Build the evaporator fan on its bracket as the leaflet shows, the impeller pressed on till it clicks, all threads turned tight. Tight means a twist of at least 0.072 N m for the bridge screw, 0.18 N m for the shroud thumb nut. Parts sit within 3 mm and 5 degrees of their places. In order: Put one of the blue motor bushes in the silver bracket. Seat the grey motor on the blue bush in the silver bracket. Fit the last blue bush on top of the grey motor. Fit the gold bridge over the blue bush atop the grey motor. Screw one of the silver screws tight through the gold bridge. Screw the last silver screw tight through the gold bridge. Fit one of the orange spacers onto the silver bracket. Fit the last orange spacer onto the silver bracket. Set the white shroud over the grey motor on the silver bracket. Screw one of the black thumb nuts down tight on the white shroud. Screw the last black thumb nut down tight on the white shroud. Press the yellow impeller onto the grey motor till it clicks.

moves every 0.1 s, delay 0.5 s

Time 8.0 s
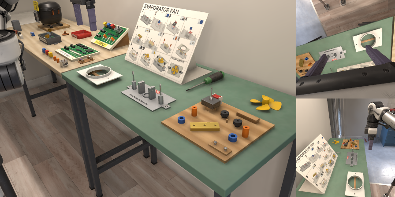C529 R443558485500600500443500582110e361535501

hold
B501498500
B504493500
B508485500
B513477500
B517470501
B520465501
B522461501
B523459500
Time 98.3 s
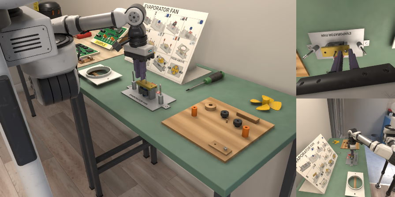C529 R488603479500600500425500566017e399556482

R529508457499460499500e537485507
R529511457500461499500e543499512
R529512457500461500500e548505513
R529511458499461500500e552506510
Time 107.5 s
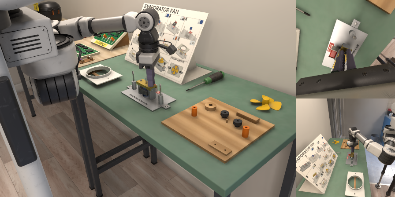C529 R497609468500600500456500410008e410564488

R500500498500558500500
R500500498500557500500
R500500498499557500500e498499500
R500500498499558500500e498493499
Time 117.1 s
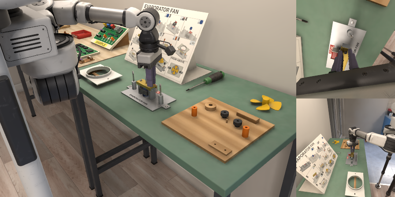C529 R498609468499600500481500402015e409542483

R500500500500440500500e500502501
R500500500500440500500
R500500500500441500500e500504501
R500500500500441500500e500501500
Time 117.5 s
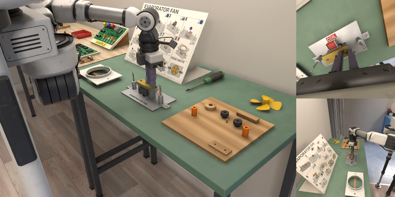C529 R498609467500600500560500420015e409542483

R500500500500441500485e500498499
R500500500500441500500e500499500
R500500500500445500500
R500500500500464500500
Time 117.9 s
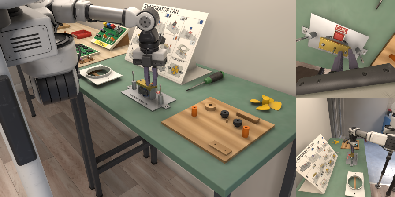C529 R498609467500600500600500491015e409542483

R500500500500485500500e500497499
hold
hold
hold
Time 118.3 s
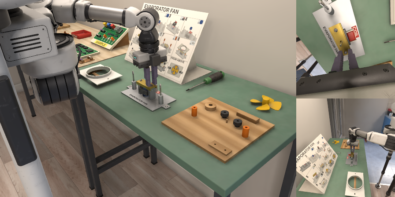C529 R498609467500600500575500566013e409541482

hold
R500500500500523500500
R500500500500546500500
R500500500500558500500e500522507
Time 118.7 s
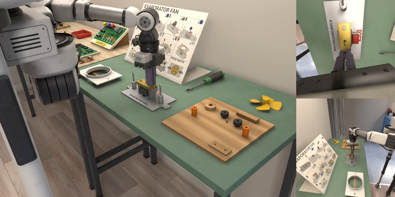C529 R498609467500600500566500575007e409541482

R500500500500559500500
R500500500500559500500
R500500500500559500500
R500500500500559500500e501520505
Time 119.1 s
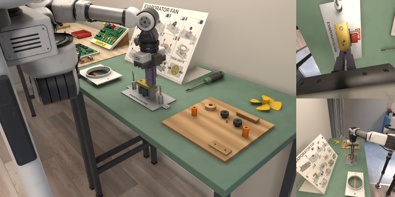C529 R498609467500600500585500552007e409543483

R500500500500559500500
R500500500500559500500
R500500500500559500500
R500500500500559500500
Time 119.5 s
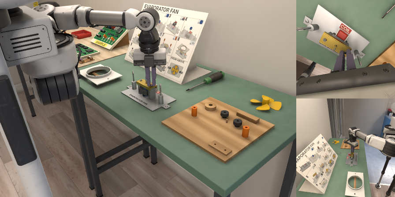C529 R498609467500600500596500472007e409551486

R501500500500559499500e501519503
R501500500500559499500
R501500500500560500500e499504501
R500500500500560500500e499495499
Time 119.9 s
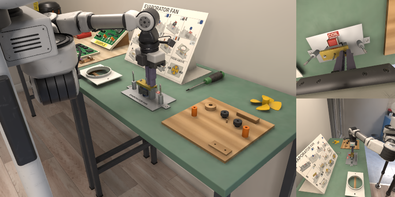C529 R498609467499600500544500410007e410558487

R500500500500559500500
R500500500500559500500
R500500500500559500500e500496499
R500500500500559500500
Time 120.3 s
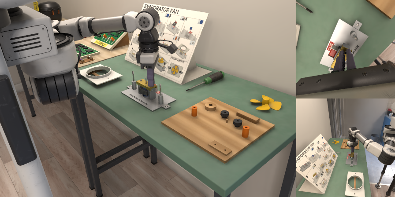C529 R498609468500600500463500407007e410563488

R500500500500559500500
R500500499500559500500e501505501
R500500499500559500500e499492499
R500500499500560500500
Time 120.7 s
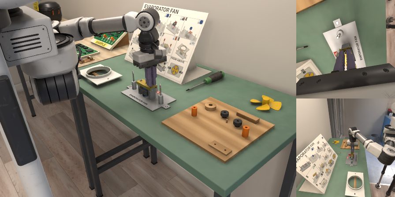C529 R498609468500600500407500464007e410563488

R500500500500560500510
R500500500500559501508
R500500500500555500500
R500500500500536500500
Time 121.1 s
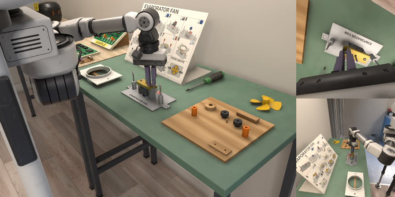C529 R498609468500600500411500545007e410563488

R500500500500515500500
hold
R500500500500496500500
R500500500500476500500
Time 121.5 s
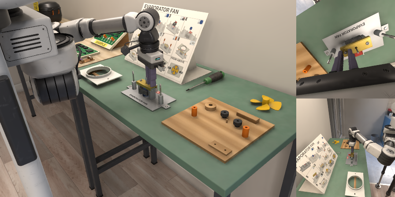C529 R498609468500600500472500596017e411567488

R500500500500455500500
R500500500500444500500
R499500500500441500500
R500500500500441500500
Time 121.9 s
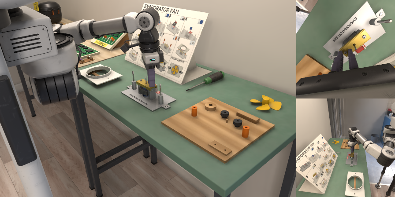C529 R498609468500600500483500599015e411567488

R500500500500441500500
R500500500499441500500
R500500500500441500500
R500500500500441500500
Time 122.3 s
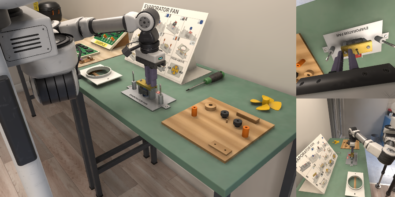C529 R498609468500600500423500564015e410563488

R500500500500441500500
R500500500500441499500
R500500500500441499500e498477493
R500500500500441500500
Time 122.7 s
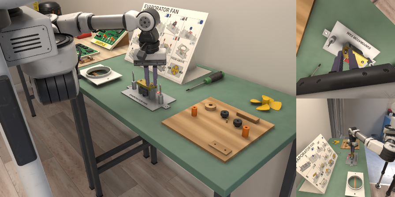C529 R498609468499600500401499487015e410557487

R500499500500441500500
R500499500500441500500
R499500500500440500500e499498499
R500500500500440500500
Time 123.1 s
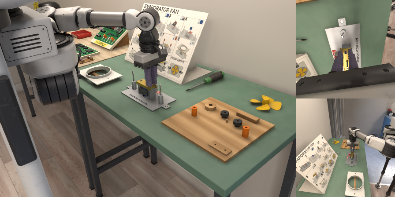C529 R498609468500600500443500418015e409549485

R501500500500441500500e500499500
R500500500500441500500e500501500
R500500500500441500500
R500500500500441500500e499503501
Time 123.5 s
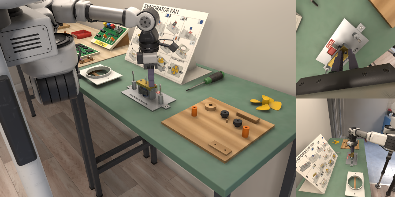C529 R498609468500600500523500403015e409542483

R500500500500441500500e500500500
R500500500500441500500e499505502
R500500500500441500485e500501500
R500500500500441500500
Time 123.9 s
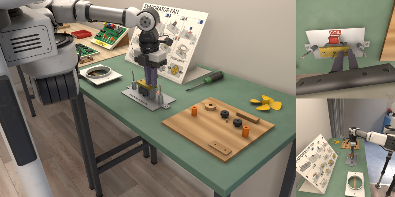C529 R498609467500600499587500451015e409542483

R500500500500444500500
R500500500500464500500e501488496
R500500500500485500500
R500500500
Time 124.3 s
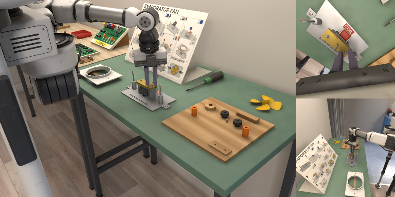C529 R498609468500600500595500532015e409543483

hold
hold
hold
hold
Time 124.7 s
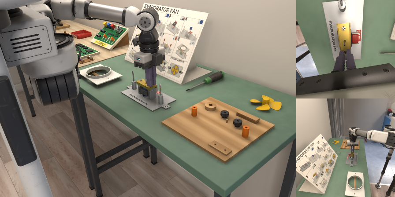C529 R498609468500600500566500575007e409538481

hold
R500501500
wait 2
R500501500500523500500
R500501500500546500500
R500501500500559500500e499523508
R500501500500560500500
R500501500500560500500
R500501500500559500500
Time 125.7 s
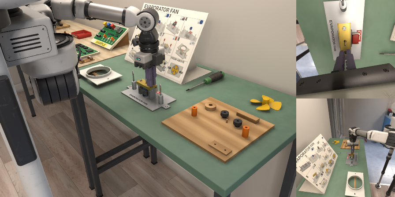C529 R498609468500600500567500574007e409539482

R500501500500559500500e501522506
R500501500500559500500
R500501500500559500500
R500501500500559500500
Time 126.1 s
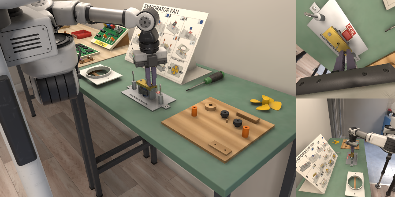C529 R498609468500600500600500503007e409547484

R500501500500560500500
R500501500500560500500e502518503
R500501500500559500500
R500501500500559500500
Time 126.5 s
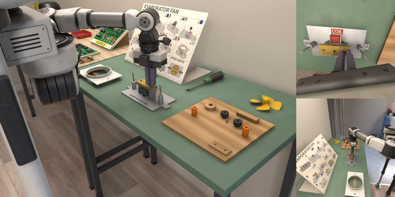C529 R498609468500600500570500428007e409555486

R500501500500559500500
R500501500500559500500e499498500
R500501500500559500500
R500501500500559500500
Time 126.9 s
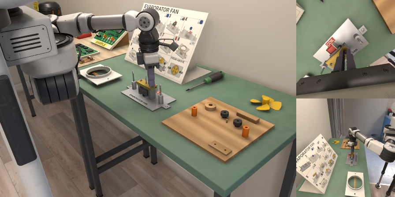C529 R498609468500600500493500400007e410562488

R500501500500559500500e502508501
R500501500500560500500e499495499
R500501500500560500500
R500501500500559500500
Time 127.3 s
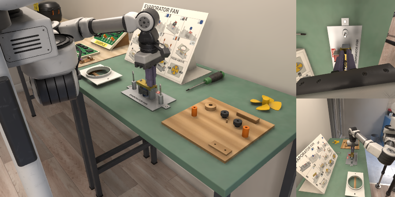C529 R498609468500600500422500437007e410563488

R500501500500559500500e501500500
R500501500500559500510e500492499
R500501500501559500508
R500501500501555500500
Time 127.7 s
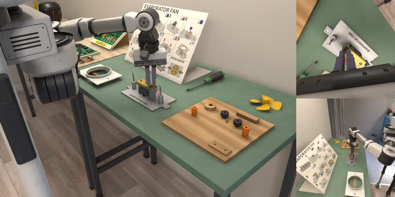C529 R498609468500600500401500516007e410564488

R500501500500536500500
R500501500500515500500
R500500500500503500500
R500500500500496500500
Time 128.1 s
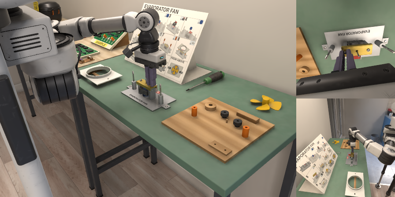C529 R498609468500600499445501583007e410563488

R500500500500477500500
R500500500500456500500
R500500500500444500500
R500500500500441500500
